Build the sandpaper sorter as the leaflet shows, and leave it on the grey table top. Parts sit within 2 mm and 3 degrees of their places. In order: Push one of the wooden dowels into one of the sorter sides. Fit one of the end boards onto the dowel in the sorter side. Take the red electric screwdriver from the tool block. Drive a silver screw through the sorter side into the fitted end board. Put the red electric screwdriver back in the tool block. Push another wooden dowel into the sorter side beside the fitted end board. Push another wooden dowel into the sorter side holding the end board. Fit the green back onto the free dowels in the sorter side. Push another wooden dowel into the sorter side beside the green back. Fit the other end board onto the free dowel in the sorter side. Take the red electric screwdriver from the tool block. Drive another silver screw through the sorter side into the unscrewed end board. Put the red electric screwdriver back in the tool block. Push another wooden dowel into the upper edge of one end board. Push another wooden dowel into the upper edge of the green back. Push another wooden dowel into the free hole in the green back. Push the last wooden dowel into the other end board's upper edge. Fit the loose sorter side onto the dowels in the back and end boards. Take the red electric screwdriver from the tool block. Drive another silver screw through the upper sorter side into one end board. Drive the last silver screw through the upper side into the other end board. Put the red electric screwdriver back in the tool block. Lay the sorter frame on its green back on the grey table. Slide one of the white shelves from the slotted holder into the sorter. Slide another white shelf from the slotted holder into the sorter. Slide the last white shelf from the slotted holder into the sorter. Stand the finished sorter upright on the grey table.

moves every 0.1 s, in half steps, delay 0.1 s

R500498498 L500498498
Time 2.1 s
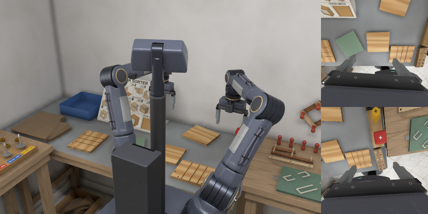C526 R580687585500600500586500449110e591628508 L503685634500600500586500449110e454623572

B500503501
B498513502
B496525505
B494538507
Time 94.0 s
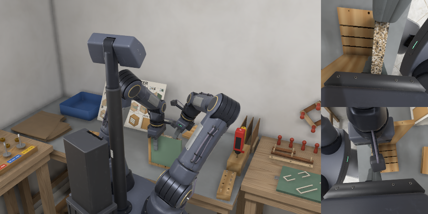C526 R518708596462590520544499590000e555630513 L497730607500600500456500410015e469623553

R498506502 L498504500500500500500
R498504502 L498502500500500498500
R498504500
hold
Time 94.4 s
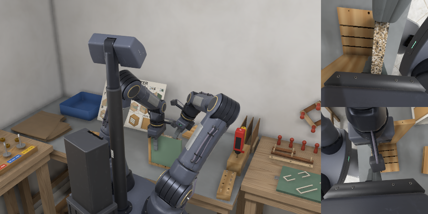C526 R518708596462591519544500590000e555631513 L497730607500600500456500410015e468623553

hold
L498498500
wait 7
L498498498500500498515
R498500500 L498500498500500500500
R498492500 L498494498
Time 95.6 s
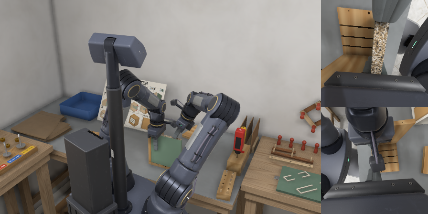C526 R518708596462591519544500590000e555630513 L497730607500600500457500410015e468623553

R500468498 L498466498
R507448489 L500436498
R533446463 L500414498500500498500
R563454434 L502406498e455496472
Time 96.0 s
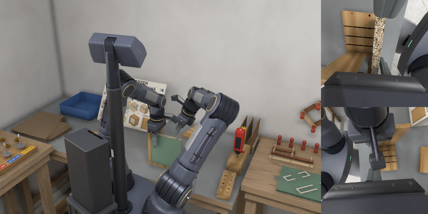C526 R521700593462591519544500590000e553628507 L497719607500600500456500410030e460621549

R583464417 L519404490500500498500e470500472
R591476410 L542412480498498496488e486502479
R592482408 L580442469495498490500e513506489
R592484408 L611476456495498486500e540510493
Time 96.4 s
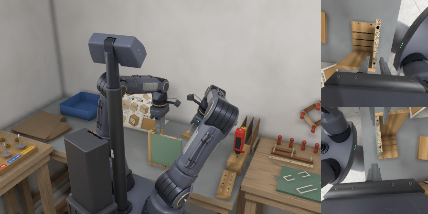C526 R540693575462591519544500590000e548625489 L506701603504600499457501410030e457622545

R594486406 L626500449492496483500e552514494
R592488408 L626512449492496481500
R592490408 L626522449492496479500
R592490408 L626530449492496477500
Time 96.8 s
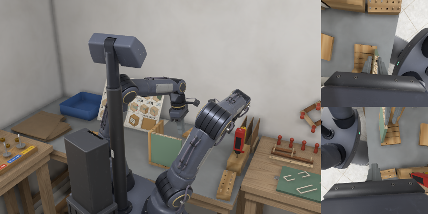C526 R560691555462590519544500590000e540624480 L533703592517598494460501409018e469626543

R591490408 L620534452490496477500
R589490410 L622540451490496477500
R570494428 L618548454490496479500
R550496448 L615554454490496479500
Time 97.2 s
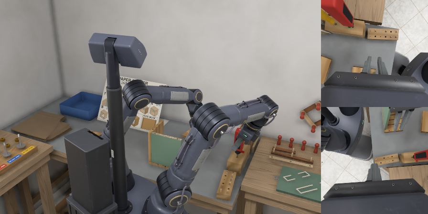C526 R579689537462590519544500590000e540624479 L560712582532594488462501407018e482632544

R526498474 L607564457490496481500
L599576459492496481500
L578588469492496483500
L554594479495498486500
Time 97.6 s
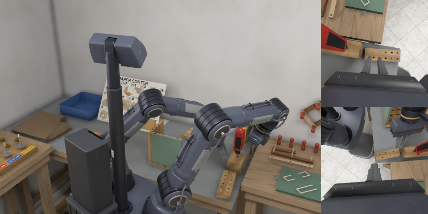C526 R582689534462591519544500590000e541624479 L580727573543589484465500406018e495641545

L527582490497498492500
L510562495
L500532500
hold
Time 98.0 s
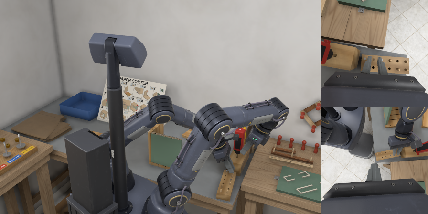C526 R582689534462591519544500590000e541624479 L585740572546587483465500406018e501647546

L496502502500500498500
hold
hold
hold
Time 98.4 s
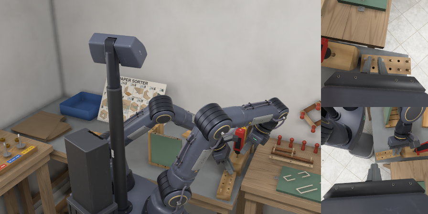C526 R582689534462591519544500590000e541624479 L584741572547587483465500406018e501647547

hold
hold
L496498500
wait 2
L498498500
hold
L498506500
L500518500500498500500
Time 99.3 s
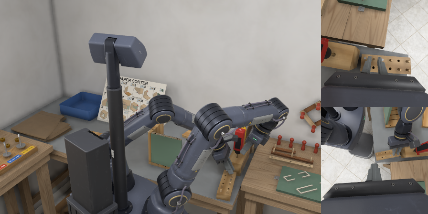C526 R582689534462591519544500590000e541624479 L584742572547587483465500406018e502647547

L500526502
L500522500
L498516500
hold
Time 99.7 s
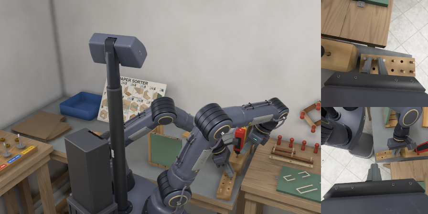C526 R582689534462591519544500590000e541624479 L585746572547587483466500406018e504649547

hold
hold
L498498500500500500482
hold
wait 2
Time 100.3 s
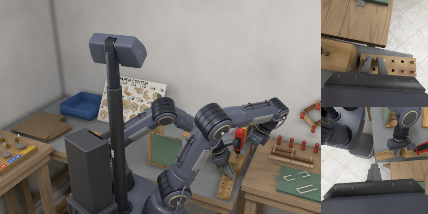C526 R582689534462591519544500590000e541624479 L585746572547587483466500406008e504649548

hold
hold
L498486500
L498466500
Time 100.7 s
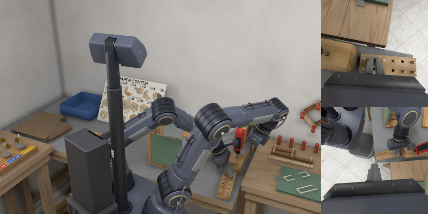C526 R582689534462591519544500590000e541624479 L585745572547587483466500406006e504649547

L498442500
L496428500
L496412500
L498398498
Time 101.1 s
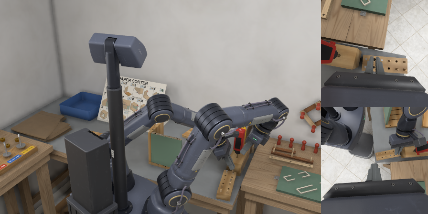C526 R582689534462591519544500590000e541624479 L585728572547587483466500406006e498644545

L498400500
L498422500
R496498500 L498452500
L498480500
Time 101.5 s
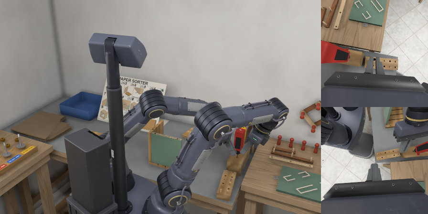C526 R582689534462591519544500590000e541624479 L585714572547587483466500406006e493639544

hold
hold
L498498500
R498490500e502492500 L498492500e504496498
R498478500e502478500 L496478500e502482498
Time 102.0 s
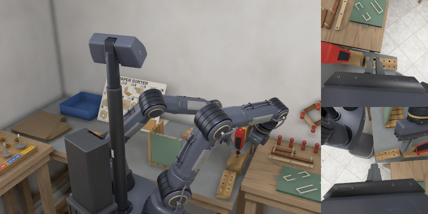C526 R582688534462591519544500590000e541623479 L585713573547587483466500406006e493639544

R496464498e502464500 L496462498e502466500
R496452498e500458500 L498450498e500458500
R496444500e500456500 L498444500e500456500
R496448500e502458502 L498448500e500458500
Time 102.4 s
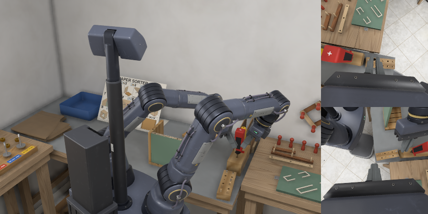C526 R582677534462591519544500590000e540615479 L585702573547587483466500406006e492630544

R498454500e502458502 L498454500e500458502
R498460500e502460502 L496460498e502460502
R496460500e502460500 L496462500e502460500
R496456500e502458500 L498458500e502460500
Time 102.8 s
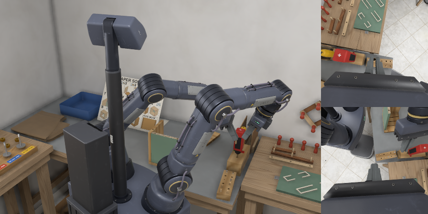C526 R582669534462591519544500590000e540606479 L585694572547587483466500406006e492621544

R496456500e502458500 L498456500e502458500
R496458500e502460500 L496458500e502460500
R498464498e502458502 L496464500e502460500
R498476498e502464502 L498476500e504468502
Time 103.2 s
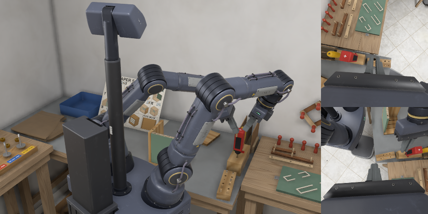C526 R582660534462591519544500590000e540597479 L585685572547587483466500406006e492612544

R496492500 L498492500e504488502
Le502500500
hold
hold
